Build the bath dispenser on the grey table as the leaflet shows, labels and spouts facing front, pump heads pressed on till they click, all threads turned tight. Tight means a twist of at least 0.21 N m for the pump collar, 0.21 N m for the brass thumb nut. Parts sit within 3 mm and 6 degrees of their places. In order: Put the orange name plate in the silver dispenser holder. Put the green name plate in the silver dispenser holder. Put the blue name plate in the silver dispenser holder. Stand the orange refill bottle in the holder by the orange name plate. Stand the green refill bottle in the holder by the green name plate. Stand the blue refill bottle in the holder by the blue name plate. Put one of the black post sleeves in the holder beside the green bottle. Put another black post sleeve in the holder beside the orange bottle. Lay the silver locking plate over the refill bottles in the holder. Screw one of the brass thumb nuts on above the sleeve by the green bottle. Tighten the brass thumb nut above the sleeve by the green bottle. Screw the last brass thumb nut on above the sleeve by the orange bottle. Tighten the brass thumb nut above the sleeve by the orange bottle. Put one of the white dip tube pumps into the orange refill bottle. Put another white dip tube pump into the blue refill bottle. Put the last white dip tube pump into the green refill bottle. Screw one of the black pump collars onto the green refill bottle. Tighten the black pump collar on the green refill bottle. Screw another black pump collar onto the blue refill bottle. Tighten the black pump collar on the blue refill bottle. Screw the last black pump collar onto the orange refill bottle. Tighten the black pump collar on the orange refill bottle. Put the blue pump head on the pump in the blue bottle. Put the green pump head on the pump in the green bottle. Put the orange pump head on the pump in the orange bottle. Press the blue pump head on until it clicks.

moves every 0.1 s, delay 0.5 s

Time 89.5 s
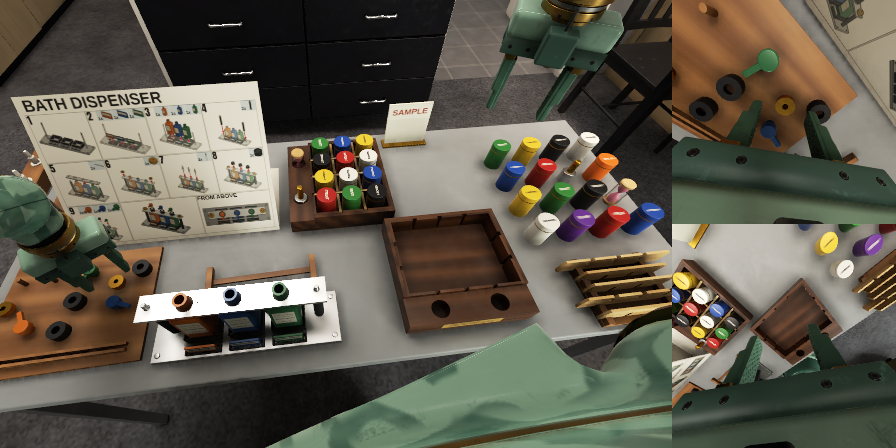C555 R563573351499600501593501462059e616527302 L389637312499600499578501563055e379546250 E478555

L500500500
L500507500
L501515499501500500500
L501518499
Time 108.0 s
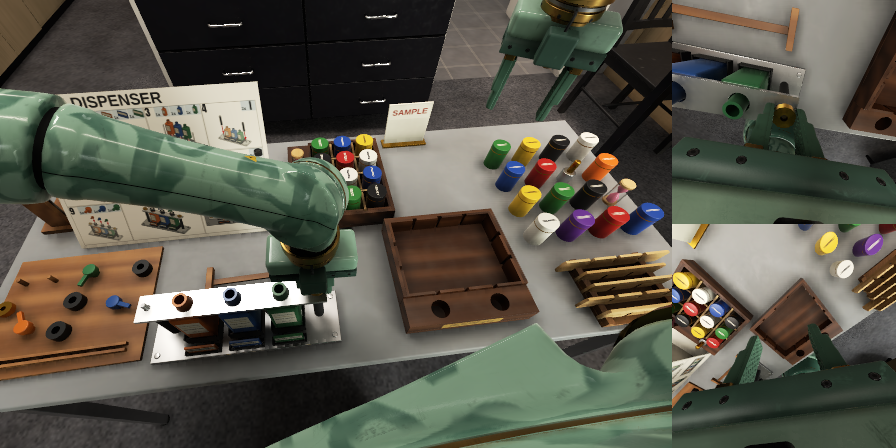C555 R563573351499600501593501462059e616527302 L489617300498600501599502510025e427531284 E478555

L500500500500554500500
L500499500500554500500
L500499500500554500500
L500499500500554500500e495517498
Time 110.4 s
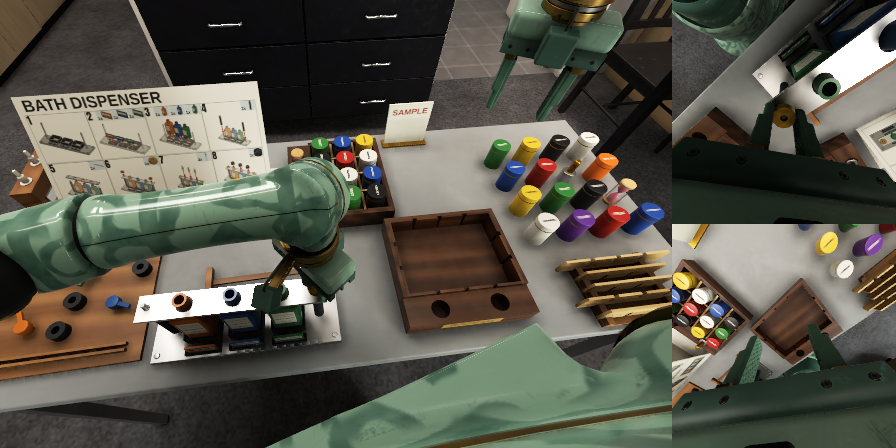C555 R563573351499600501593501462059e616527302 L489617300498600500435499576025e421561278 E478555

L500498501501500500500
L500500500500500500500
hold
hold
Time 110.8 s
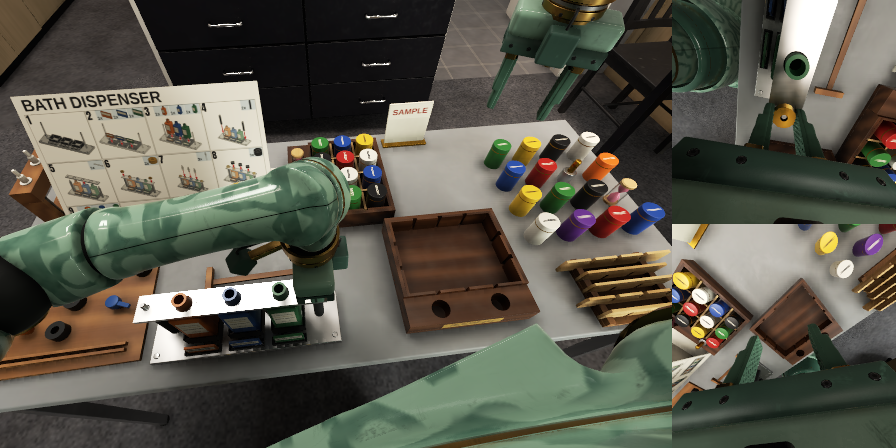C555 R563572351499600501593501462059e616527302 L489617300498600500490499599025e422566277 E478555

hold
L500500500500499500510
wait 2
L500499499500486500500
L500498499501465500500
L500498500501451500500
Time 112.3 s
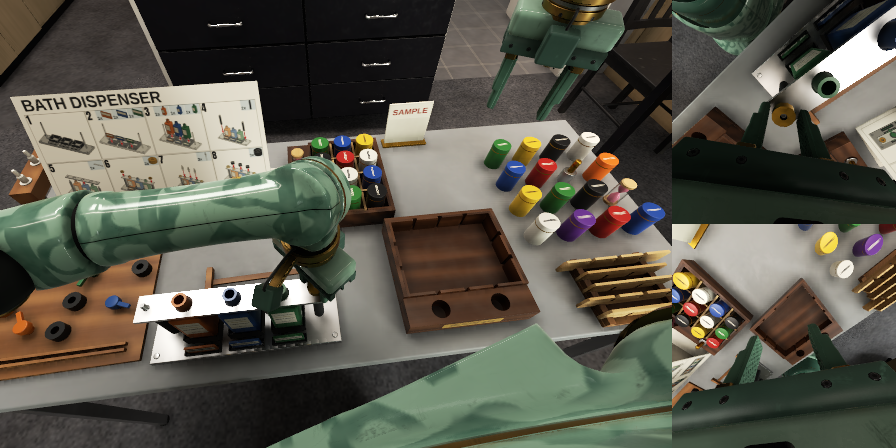C555 R563572351499600501593501462059e616527302 L489617300498600501421498561035e421560279 E478555

L500500500500446499500e500490502
L500499500500446500500
L499499499500446500500
L500500499500446500500
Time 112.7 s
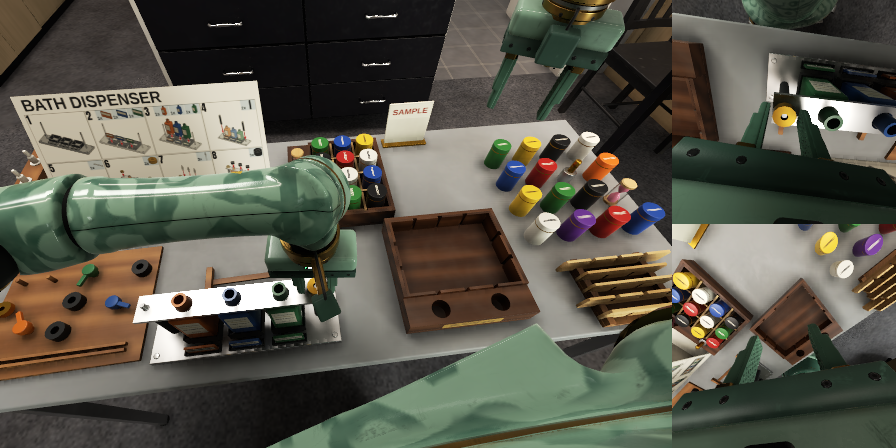C555 R563572351499600501593501462059e616527302 L489617300498600501401498487035e421554280 E478555

L500500499500446500500
L500499500500446500500
L500499499500447499500e502489501
L500499499500447499500
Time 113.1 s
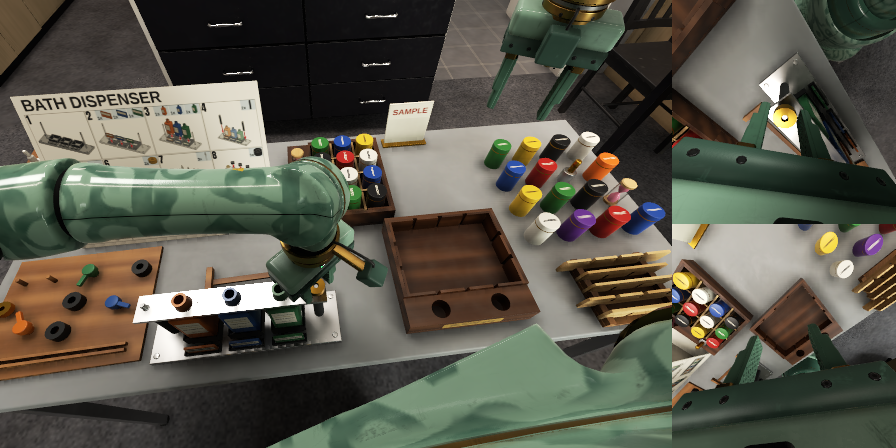C555 R563572351499600501593501462059e616527302 L489617300498600501439500421035e421549282 E478555

L500500499500446500500
L500500500500446500500
L500500500500446500500
L500499499500446499500
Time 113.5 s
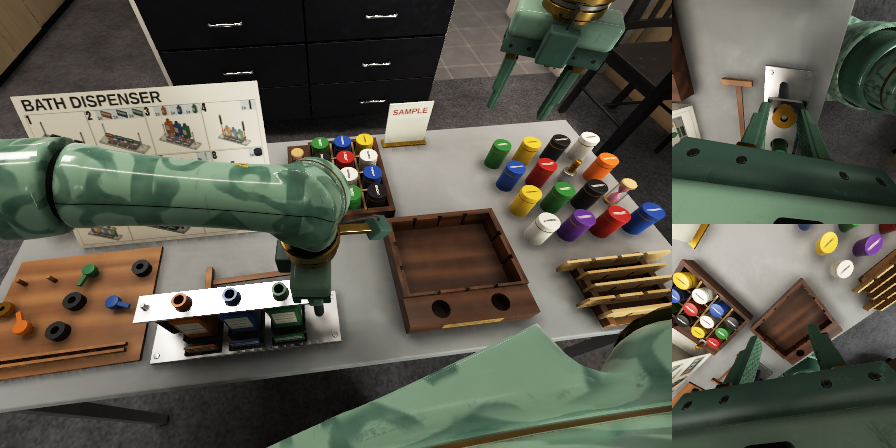C555 R563572351499600501593501462059e616527302 L489617300498600501513501401035e423542283 E478555

L500499499500447499500
L499499499500460500500
L500500500500481500500
hold
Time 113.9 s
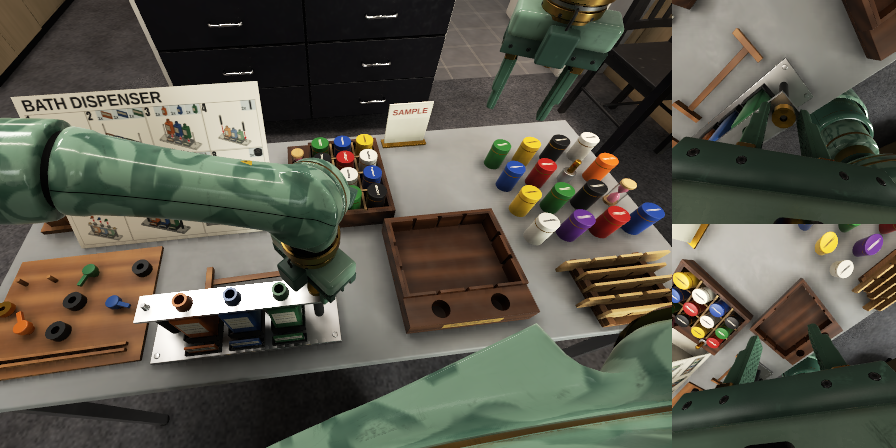C555 R563572351499600501593501462059e616527302 L489617300498600501579502439035e424537283 E478555

hold
L500499499500500500480
hold
hold
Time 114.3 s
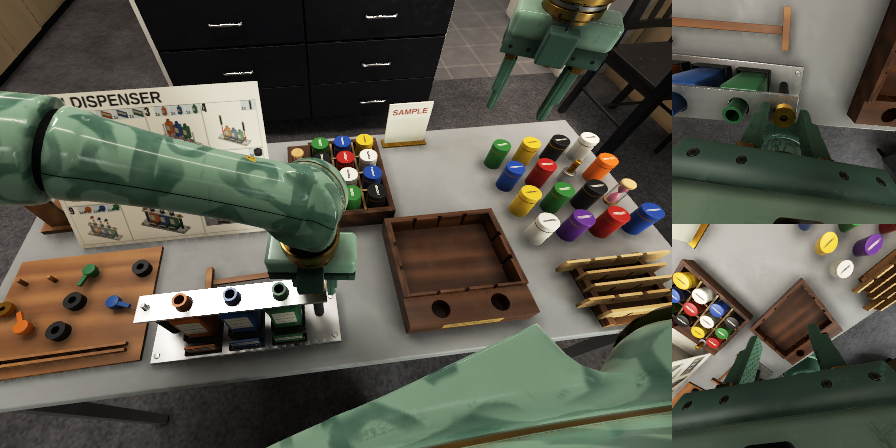C555 R563572351499600501593501462059e616527302 L489617300498600501600502506035e427531284 E478555

hold
hold
L500499500500514500500
L500499500500535500500
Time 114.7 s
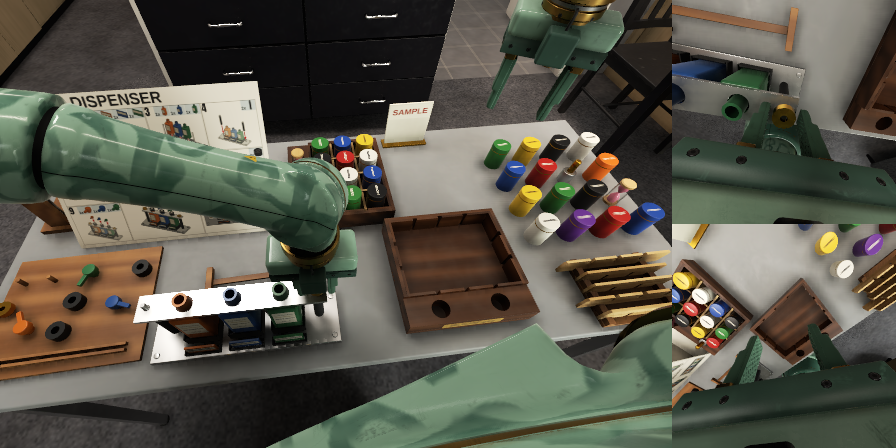C555 R563572351499600501593501462059e616527302 L489617300498600501600501510034e427531284 E478555

L500499500500549500500
L500499500500553500500
L500499500500553500500
L500499500500554500500e495518499
L500499500500554500500
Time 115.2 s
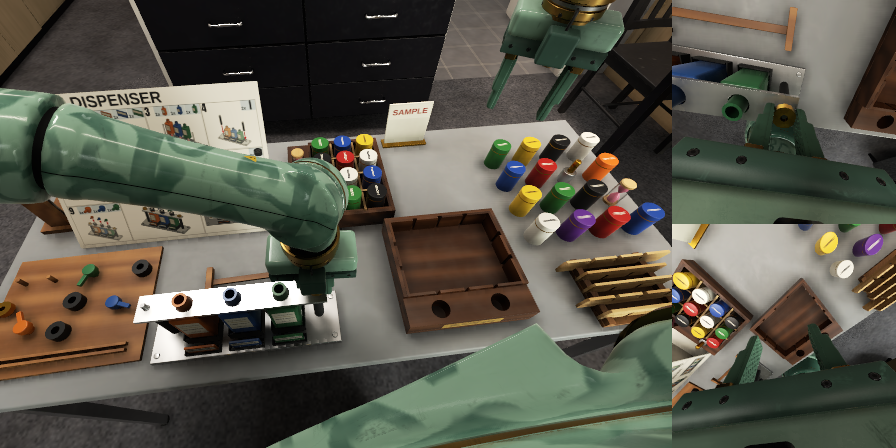C555 R563572351499600501593501462059e616527302 L489617300498600501600502503025e427531284 E478555

L500499500500554500500
L501499500500554500500
L501499500500554500500
L501499500500554500500
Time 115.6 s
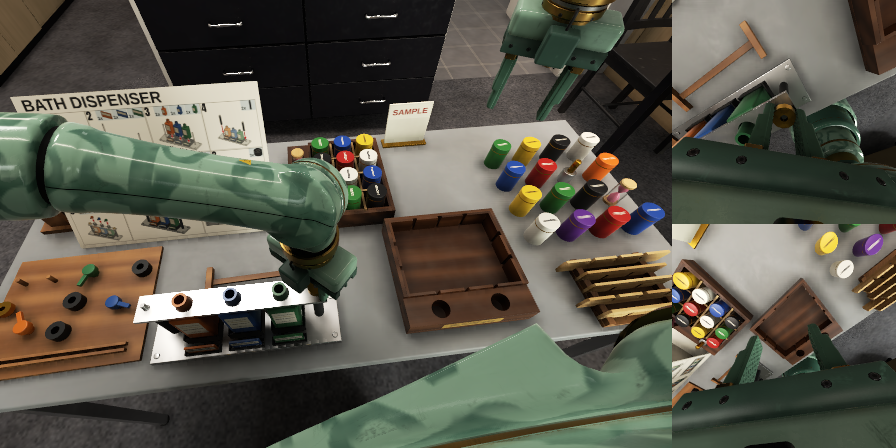C555 R563572351499600501593501462059e616527302 L489617300499600501576502435025e424537283 E478555

L500499500500554500500
L500499500500554500500
L500498500500553500500e499515497
L500498500501554500500
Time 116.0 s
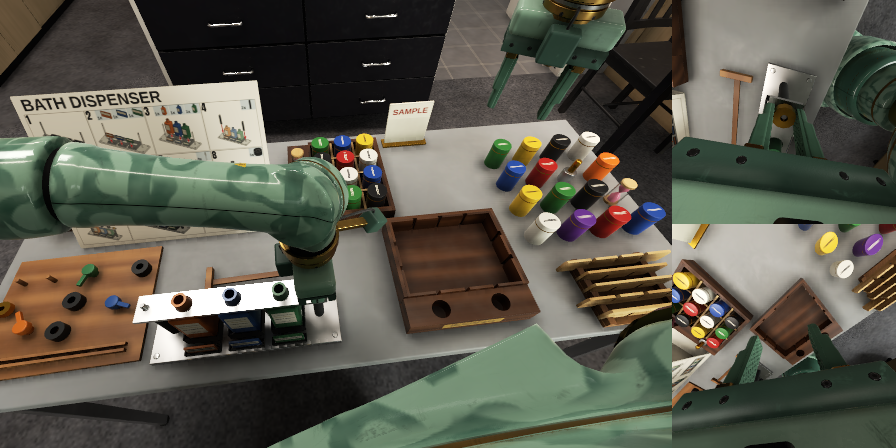C555 R563572351499600501593501462059e616527302 L489617300499600501507501400025e422544282 E478555

L500498500501554500500
L500498500501554500500
L500498500501554500500
L500498500501554500500
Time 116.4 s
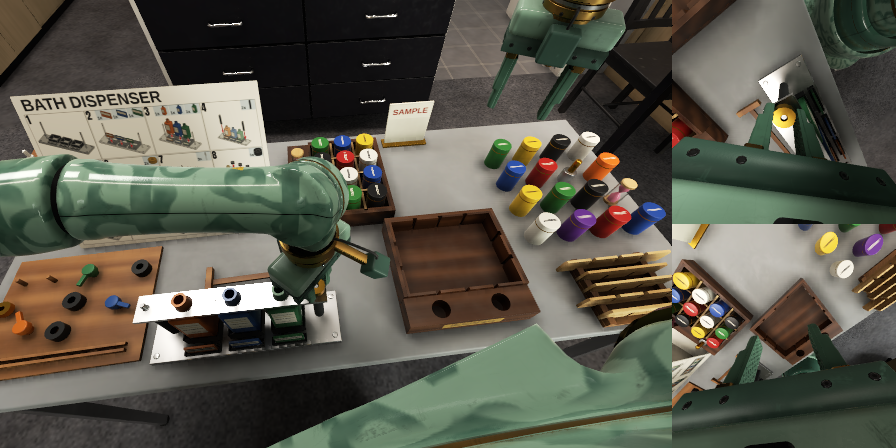C555 R563572351499600501593501462059e616527302 L489617300499600500434499424025e421549281 E478555

L500498500501554500500e501515496
L500498500501554500500
L500498500501553500500
L500498500501554500500
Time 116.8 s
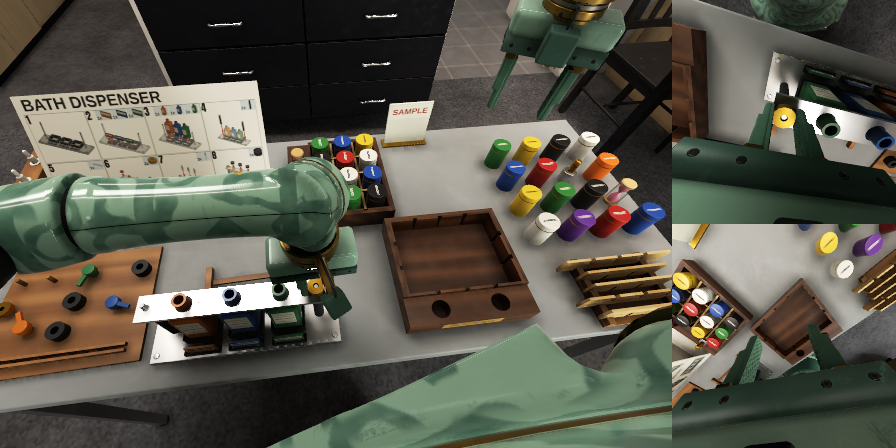C555 R563572351499600501593501462059e616527302 L489617300498600500400498493025e421555280 E478555

L500498501501554500500
L500498501501540500500
L500498501501519500500
hold
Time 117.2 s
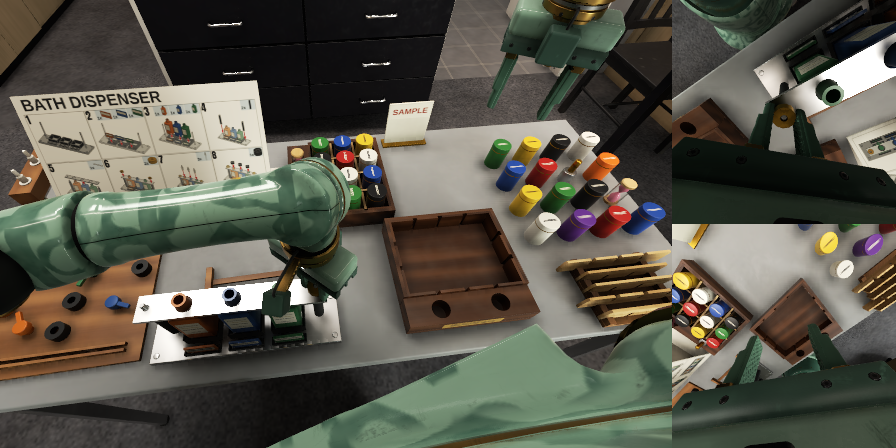C555 R563572351499600501593501462059e616527301 L489617300498600500424498565025e421561278 E478555

hold
L500500500500500500500
hold
hold
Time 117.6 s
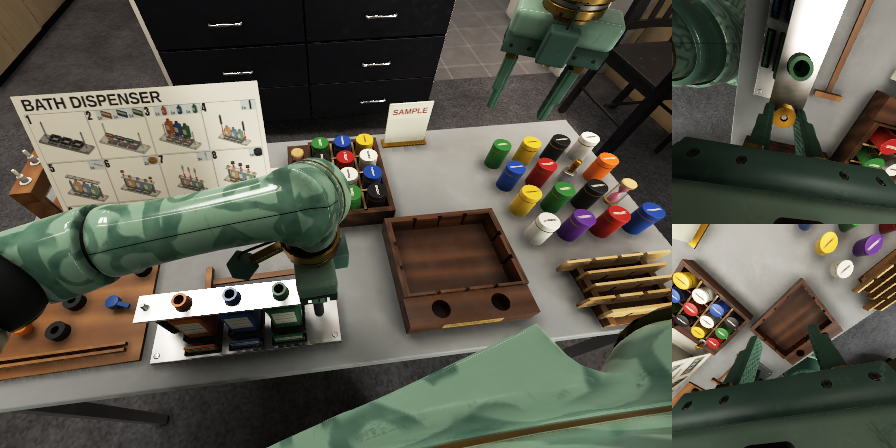C555 R563572351499600501593501462059e616527302 L489617300498600500486499599025e422565277 E478555

hold
hold
L500500500500499500510
hold
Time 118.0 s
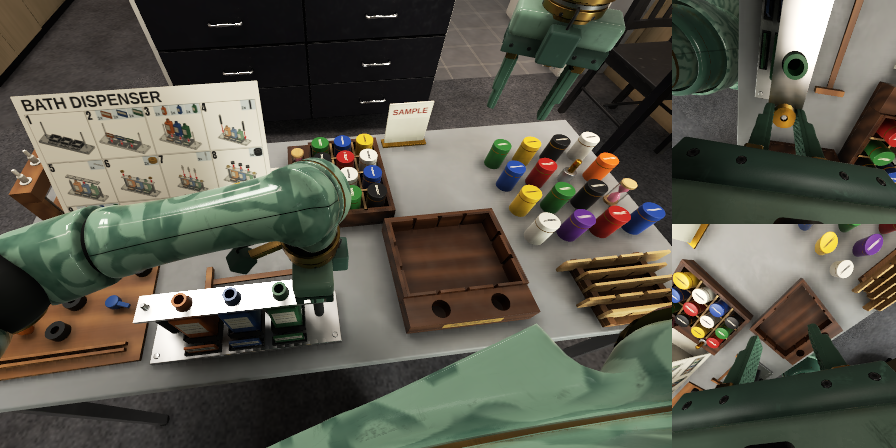C555 R563572351499600501593501462059e616527302 L489617300498600500491499600025e422565277 E478555

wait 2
L500499499500490500500
L500498499501469500500
L500498500501453500500
L500499500500447499500
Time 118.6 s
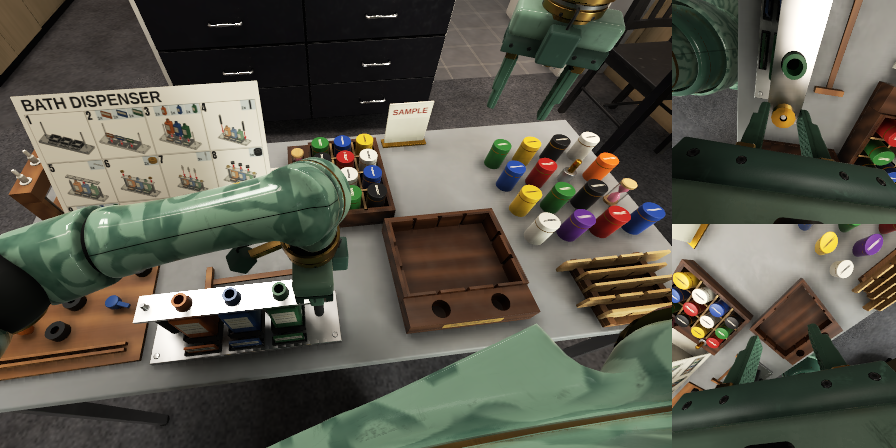C555 R563572351499600501593501462059e616527302 L489617300498600500491499600035e422565277 E478555

L500499499500446499500
L499500499500446500500e499489503
L500500499499446500500
L501499499499446499500
